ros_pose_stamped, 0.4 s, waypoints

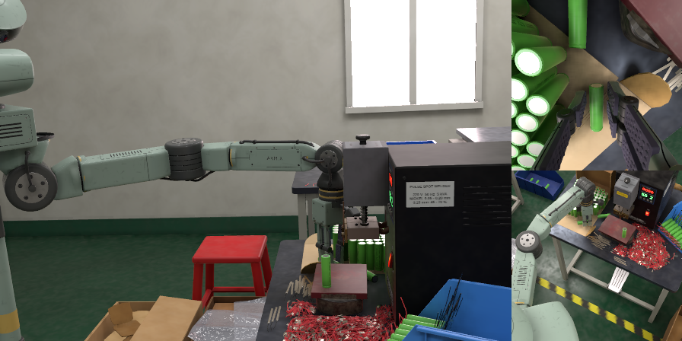R 780 -397 25, -1 2 -100, -99 11 2, 27. Camera -159 -1353 529, 59 78 -21, 79 -61 -6
pose: {position: {x: 0.7802, y: -0.3972, z: 0.0252}, orientation: {x: -0.666, y: 0.746, z: 0.013, w: 0.002}}
gripper: {position: 0.0270}

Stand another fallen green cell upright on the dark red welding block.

pose: {position: {x: 0.7810, y: -0.3979, z: 0.0252}, orientation: {x: -0.666, y: 0.746, z: 0.012, w: 0.002}}
gripper: {position: 0.0000}
